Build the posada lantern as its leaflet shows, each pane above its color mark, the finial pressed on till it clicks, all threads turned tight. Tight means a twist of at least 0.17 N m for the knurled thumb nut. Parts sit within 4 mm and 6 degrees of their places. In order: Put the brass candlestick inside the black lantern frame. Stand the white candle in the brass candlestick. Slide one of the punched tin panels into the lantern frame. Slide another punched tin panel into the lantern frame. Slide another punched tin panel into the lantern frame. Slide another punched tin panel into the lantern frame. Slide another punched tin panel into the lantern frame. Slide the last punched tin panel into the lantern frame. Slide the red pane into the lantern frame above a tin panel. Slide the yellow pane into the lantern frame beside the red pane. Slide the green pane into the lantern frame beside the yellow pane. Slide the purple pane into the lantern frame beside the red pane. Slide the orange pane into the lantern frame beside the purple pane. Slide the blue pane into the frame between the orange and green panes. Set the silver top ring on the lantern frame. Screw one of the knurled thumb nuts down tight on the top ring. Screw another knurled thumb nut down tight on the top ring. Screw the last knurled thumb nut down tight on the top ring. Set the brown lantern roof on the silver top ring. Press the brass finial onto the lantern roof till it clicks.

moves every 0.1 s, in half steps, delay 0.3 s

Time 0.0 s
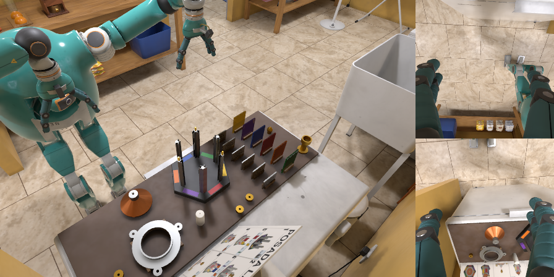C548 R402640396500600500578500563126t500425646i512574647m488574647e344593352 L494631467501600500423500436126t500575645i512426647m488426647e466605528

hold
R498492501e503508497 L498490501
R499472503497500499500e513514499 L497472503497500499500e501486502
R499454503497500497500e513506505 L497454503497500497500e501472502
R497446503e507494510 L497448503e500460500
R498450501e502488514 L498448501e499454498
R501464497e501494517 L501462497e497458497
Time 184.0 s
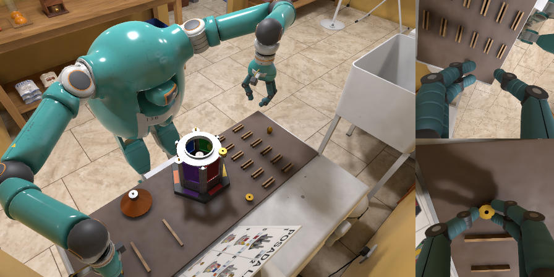C548 R446687302499600500435499576016t500484645i512517646m488516646e384639341 L547646427500600500414500552026t500522646i512479646m488479646e571603496

R548424586501452502500e519446494
R552430591500450500500e525450493
R550432591500450500500e531446495
R552436595503450501500e540454495
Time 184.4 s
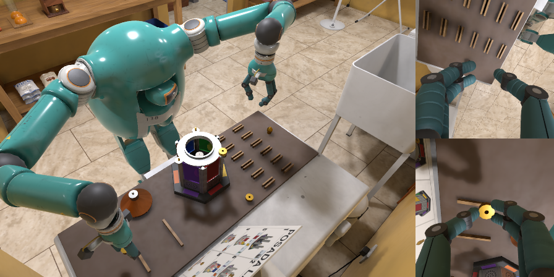C548 R455671317499600499416500554016t500484645i512517647m488516647e386628340 L547646427500600500414500552026t500522646i512479646m488479646e571602496

R555434596502450499500e551454497
R555444598502450499500e556456499
R555444598500450500500e564456502
R556452600500454500500e575458506
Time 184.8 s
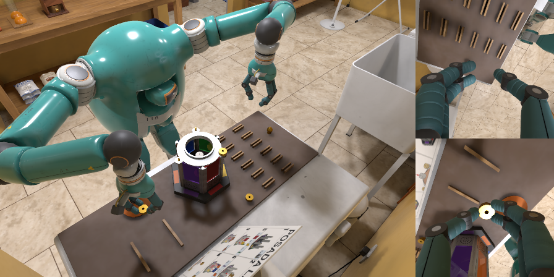C548 R466657337500600499402500520016t500484645i512517647m488516647e395618339 L547646427500600500414500552026t500522646i512479646m488479646e571603496

R556462600501460502500e578466508
R550478585503468501500
R538492564502480499500
R522502538502490499500
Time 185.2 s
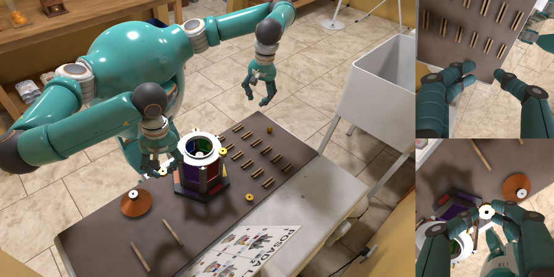C548 R478646359499600499401499486016t500484645i512517647m488516647e410609340 L547646427500600500414500552026t500522646i512479646m488479646e571603496

R507502516
hold
hold
hold
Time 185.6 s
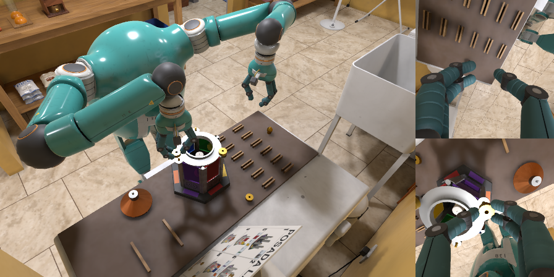C548 R483645368499600499403499475016t500484645i512517647m488516647e418609341 L547646427500600500414500552026t500522646i512479646m488479646e571603496

R504508500497500503500e508494503 Lt500494499i500504500m500504500
R509518500497500508500e515492504
R507518501e511490504 Lt500495500i500504500m500504500
R502516499499500503500e501492502 Lt500496500i500505500m500504500
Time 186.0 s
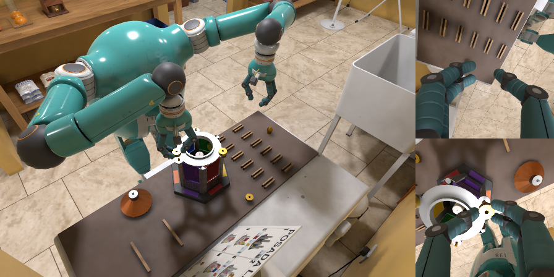C548 R484646368498600499403498476016t500484645i512517647m488516647e419608341 L547646427500600500414500552025t500522646i512479646m488479646e571602496

R499512498 Lt500496500m500504500
R500514500499508498500 Lt500495500i500504500m500504500
R501510497497548499500 Lt500496500i500505500m500504500
R500502496497588497500 Lt500496500m500504500
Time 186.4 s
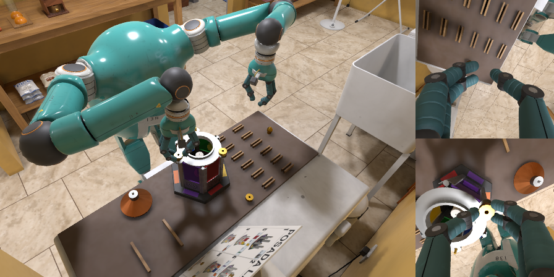C548 R484650368495600498403495476016t500484645i512517647m488516647e420607342 L547646427500600500414500552014t500515645i512485646m488484646e571603496

R500502496497608497500e493482503 Lt500496500i500505500m500504500
R500502496497614497500 Lt500496500i500505500m500504500
R500502496497616497500 Lt500496500i500505500m500505500
R500502496497614497500 Lt500496500i500505500m500505500
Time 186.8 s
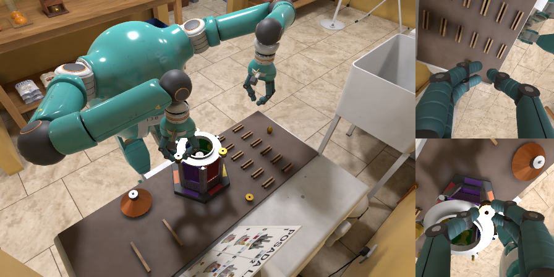C548 R484651368496600498404497529016t500484645i512517647m488517647e419605342 L547646427500600500414500552004t500510645i512489646m488489646e571603496

R498502496495614498500e491480504 Li500504500m500505500
R498502496495614498500 Lt500498499i500502499m500502499
R498502496497614497500 Lt500492496i500507497m500506497
R498502496497614497500 Lt500485493i500512495m500511495
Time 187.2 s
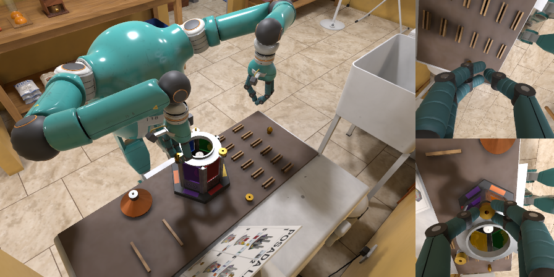C548 R484651368496600499458500591016t500484645i512517647m488517647e417602342 L547646427500600500414500552000t500506645i512494647m488494647e571602496

R499502498497614497500e494480505 Lt500485492i500512494m500511495
R499502498497614497500 Lt500493497i500506498m500505498
R499502498497614497500 Lt500499500i500501500m500499500
R499502498497614499500 Lt500501500i500500499
